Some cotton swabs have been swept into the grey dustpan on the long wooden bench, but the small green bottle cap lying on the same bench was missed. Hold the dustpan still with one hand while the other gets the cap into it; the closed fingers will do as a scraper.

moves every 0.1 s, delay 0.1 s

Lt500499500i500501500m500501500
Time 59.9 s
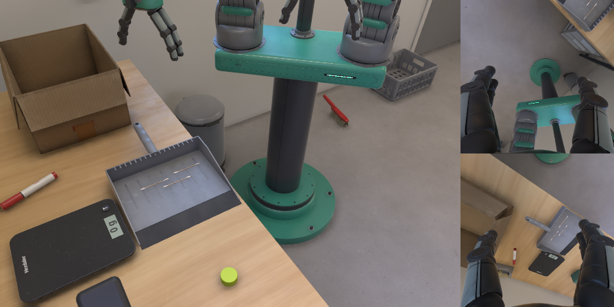C543 R456601450500600500590500456126t500425646i512574647m488574647e474510507 L547580431500600500410500544126t500575645i512426647m488426647e580502484

R500501498500499500500t500506500i500494500m500494500 L498502496499500500500t500495500i500505500m500505500
R499503495500497500500t500512500i500489500m500489500 L495506490498499500500i500505500m500505500
R498506491500494500500t500511500i500489500m500489500 L491513480496498500500t500495500i500505500m500505500
R497508486500491500500t500509499i500490499m500490499 L487519471494497501500t500496500i500504500m500504500
R497510483500489500500t500507500i500489500m500489500 L485524464493497501500t500496500i500505500m500505500
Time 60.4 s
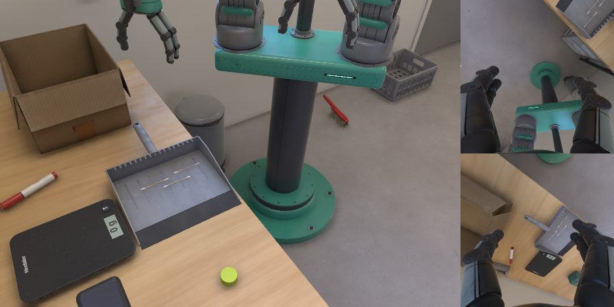C543 R455603447500600500593500462109t500437646i512562647m488562647e473511505 L544583425500600496409502542120t500569646i512432647m488432647e578504482

R497511482500488500500t500506500i500489500m500489500 L484526461491497501500i500504500m500504500
R497512482499488500500t500506500i500488500m500488500 L483527461491496501500t500497500i500504500m500504500
R497512482499488500500t500506500i500489500m500489500 L483528460491496501500t500497500i500504500m500504500
R497513483499488501500t500507500i500489500m500489500 L483529461491497501500t500497500i500504500m500504500
R497514483500488501500t500508500i500488500m500488500 L484529462490497501500t500497500i500504500m500504500
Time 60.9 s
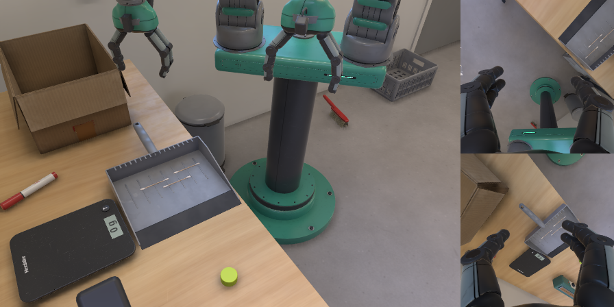C543 R453609438501600500599500483082t500446646i512546647m488546647e470516495 L535597404500599483407506536108t500564646i512439647m488439647e568514470

R497516485500488500500t500509500i500489500m500489500 L484530461491496501500t500497500i500504500m500504500
R497518486499488500500t500509500i500495500m500495500 L484530461491496502500t500497500i500504500m500504500
R498518487499488500500t500509500i500496500m500496500 L483530462490496502500t500497500i500504500m500504500
R498518489500488500500t500509500 L484531462490496501500t500497500i500504500m500504500
R498519491500488500500t500502499i500496499m500496499 L484531462490497501500t500497500i500504500m500504500
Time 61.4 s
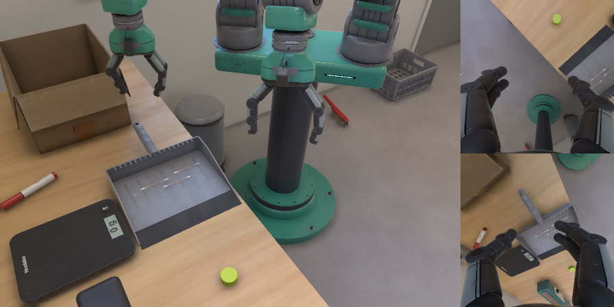C543 R452618430500600500600500505059t500459646i512535647m488535647e468523487 L526613384500595469404510528098t500559646i512445647m488445647e558528459

R499520492499488501500t500513498i500488498m500488498 L484531462491497501500t500497500i500504500m500504500
R499521493499488501500t500504500i500499500m500499500 L484532462491497502500t500496500i500504500m500504500
R499521494499488500500t500510499i500495500m500495500 L484532464490497502500t500496500i500505500m500505500
R499522496500488500500t500498501i500506501m500506501 L485533463490496501500t500496500i500505500m500505500
R500522498500488500500 L484533463490496501500t500496500i500505500m500505500
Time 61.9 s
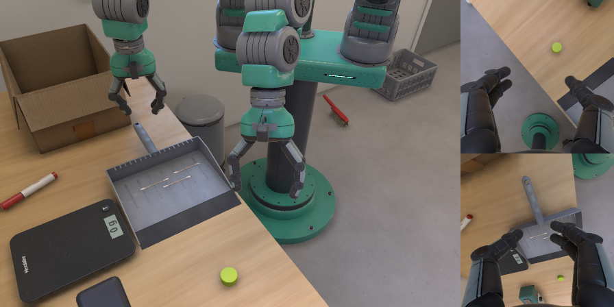C543 R451629426500600500596500527042t500470645i512528646m488528646e467530481 L518629363502589455403512520087t500554646i512451647m488451647e549546447

R500521499500488500500 L485535465491497501500t500496500i500505500m500505500
R500520500499489500500t500498500i500502500m500502500 L484531466491497502500t500496500i500505500m500505500
R500519500499490500500 L487530469492497502500t500496500i500505500m500505500
R500516500500491500500 L489526473492498501500t500496500i500505500m500505500
R500512500500493500500 L492520479493499501500t500496500i500505500m500505500
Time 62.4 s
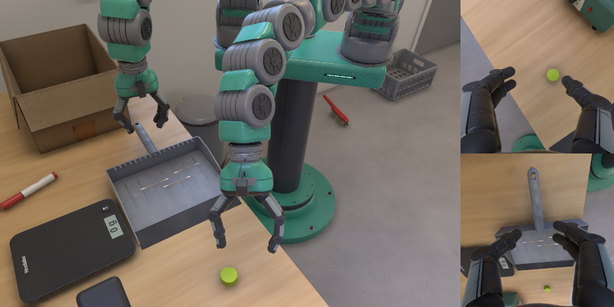C543 R451640426500600500589500546050t500466646i512533647m488533647e465536479 L510645346504583444402513512074t500548646i512458647m488458647e543569435

R500508500500495500500 L494514486495499501500t500496500i500505500m500505500
R499504500 L497507493t500496500i500505500m500505500
L499503497t500496500i500505500m500505500
Lt500495500i500505500m500505500
Lt500495500i500505500m500505500
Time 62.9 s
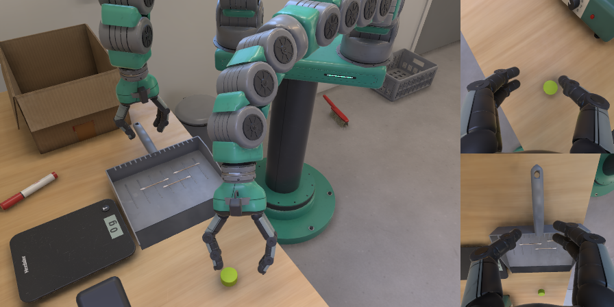C543 R451643426500600500586500552050t500466646i512533647m488533647e464538477 L508650340504579439401513510060t500542646i512465647m488465647e542579432

Lt500495500i500505500m500505500
Lt500495500i500505500m500505500
Lt500495500i500505500m500505500
Lt500495500i500505500m500505500
Lt500495500i500505500m500505500
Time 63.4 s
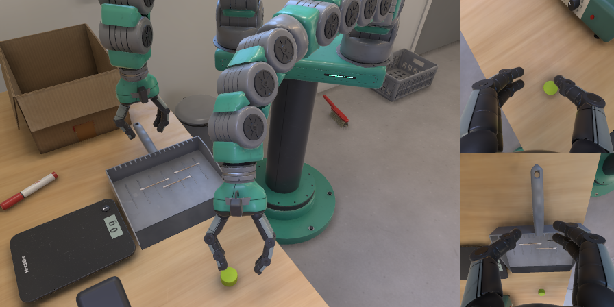C543 R451643426500600500586500552050t500466646i512533647m488533647e464538477 L508650340504579439401513510047t500535646i512472647m488472647e542579432

Lt500494500i500505500m500505500
Lt500494500i500505500m500505500
Lt500494500i500505500m500505500
Lt500494500i500505500m500505500
Lt500494500i500505500m500505500
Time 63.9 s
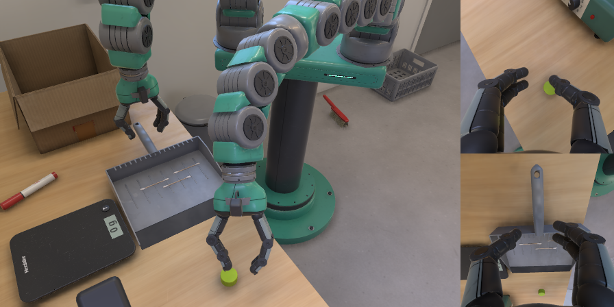C543 R451643426500600500586500552050t500466646i512533647m488533647e464538477 L508650340504579439401513510029t500526646i512480647m488480647e542579432

Lt500494500i500505500m500505500
Lt500494500i500505500m500505500
Lt500494500i500506500m500506500
Lt500494500i500506500m500506500
Lt500494500
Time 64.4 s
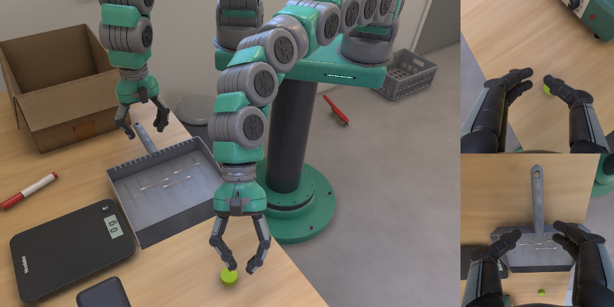C543 R451643426500600500586500552050t500466646i512533647m488533647e464538477 L508650340504579439401513510014t500518646i512486647m488486647e542579432

Lt500496500i500501500m500501500
R500501500t500501500i500499500m500499500 Lt500495498i500504498m500504498
R501507500t500505500i500495500m500495500 L499502498t500498500i500501500m500501500
R501516501 L497504496
R501523502t500505500i500495500m500495500 L495508493
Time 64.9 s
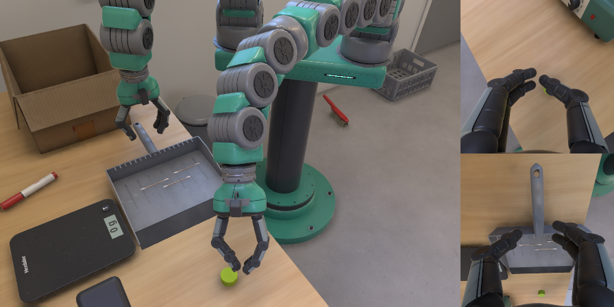C543 R451645426500600500586500552045t500468646i512531647m488531647e464539477 L507650340504579439401513510004t500511645i512491646m488491646e542580431

R501527502t500505500i500495500m500495500 L494509490
R501524502t500505500i500495500m500495500 L494511490500500500500
R501518501t500505500i500495500m500495500 L494512491
R500510500t500505500i500495500m500495500 L496515493
Rt500505500i500495500m500495500 L498513494
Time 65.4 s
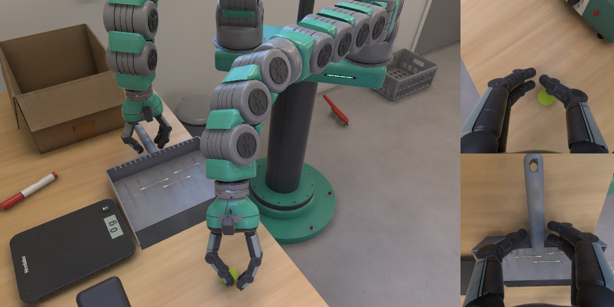C543 R452656427500600500586500552031t500476646i512524647m488524647e462545474 L504656335505580440401513510005t500512646i512490647m488490647e540591427

Rt500505500i500495500m500495500 L500515498
Rt500505500i500495500m500495500 L500514500
Rt500505500i500495500m500495500 L499511500
Rt500505500i500498500m500495500 L500510499
Rt500508497i500493498m500494498 L500507500
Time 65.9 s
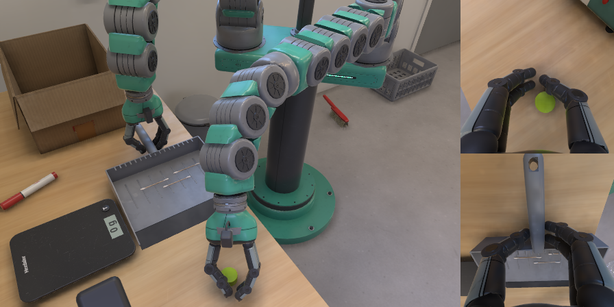C543 R452656427500600500586500552019t500482646i512518647m488518647e462546474 L504663334504580440401513510005t500512646i512490647m488490647e539598426

Rt500519491i500484494m500485494 L500505500
Rt500529483i500476489m500477489 L500505500
Rt500529483i500476489m500476489
Rt500530483i500475488m500475488
Ri500475489m500475489
Rt500529484 L500505501m500499501
R500499499501501501500 L497503511504498501500
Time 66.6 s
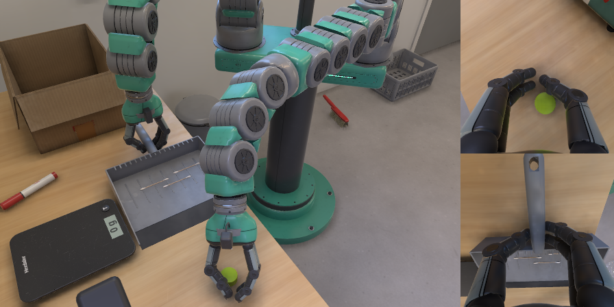C543 R451657427500600500586500552016t500484645i512517646m488517646e462546474 L504663334505579439401513510005t500512646i512490647m488490646e539598426

R501498499503501502500 L492501525509496502500
R501499499503500502500 L484500542514492505500
L478501558518487508500e487484512
R500500500 L469501568520486508500e484486514
L461502574521490507500
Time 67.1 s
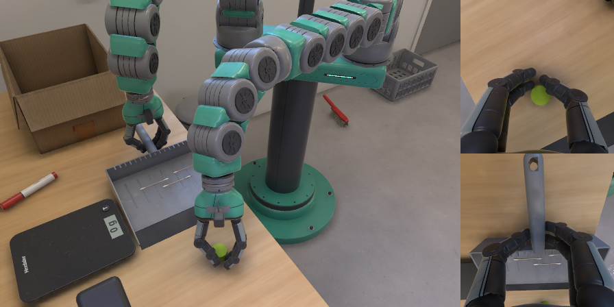C543 R452656426498600503586500551016t500484645i512517646m488517646e464546472 L497663354504590457400504498005t500512646i512490647m488490647e536592430

L458498571519495505500m500500501
L460494565517498503500
L467494552513500502500m500501500e481497514
L476501539509500501500e483491513
L486503524505500501500
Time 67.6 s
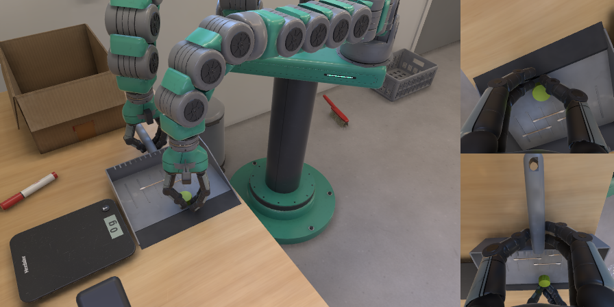C543 R452656426498600503586500551016t500484645i512517646m488517646e464546472 L477662388500599484400498491005t500512646i512490647m488490647e525586440

L493500510
L499499501501500500500
hold
Rt500527486i500477490m500477490
R500500500499500500500t500513495i500489496m500489496 L502496498
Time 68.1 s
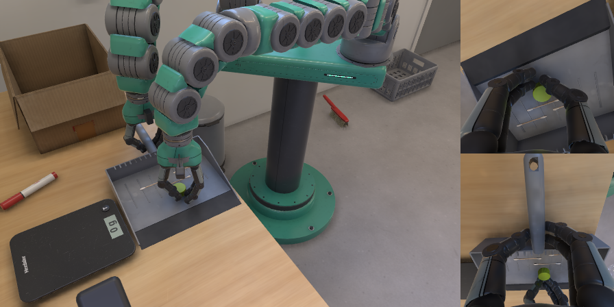C543 R452656426498600503586500551016t500484645i512517647m488517646e464546472 L475662391499599486400498492004t500512646i512490647m488491647e524586441

R500501500497500498500t500499500i500500501m500500501 L504491496m500499500
R500501500497500498500i500501500m500501500 L508483494501500501500t500506500i500494500m500493500
Rt500499500i500502500m500502500 L511475493t500511500i500488500m500488500
Rt500499499i500502499m500502499 L513470495502500501500t500516500i500483500m500484500
Rt500497499i500504499m500504499 L512468499502500501500t500515500i500484500m500484500
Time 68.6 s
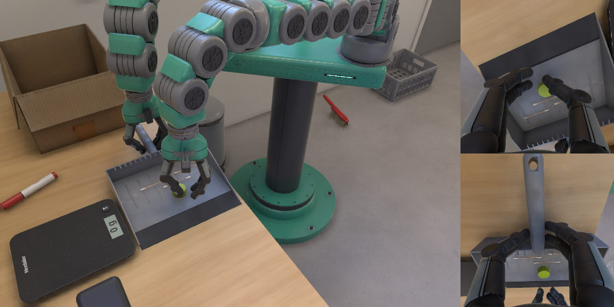C543 R452656426500600500586500551021t500481646i512519647m488519647e462546474 L479654388498599487400497492019t500519646i512483647m488483647e527582439

R500493501t500490500i500509500m500509500 L513468501502500501500
R500483501t500485500i500514500m500513500 L513468502502501501500
R500471500t500483500i500516500m500516500 L513468501502501501500
R500462499t500488500 L513469501502500501500e509472504
R500457500 L512470501502500501500
